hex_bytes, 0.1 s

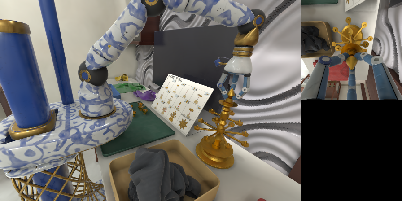R 320 176 498, 0 100 -1, 100 0 -7, 17, tips 0 -17 145, 14 9 145, -14 9 145. Base. Camera 1255, 1 39 92, 100 -4 0

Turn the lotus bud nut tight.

80080080080E800A86FC4800800800800800800800800800800800800
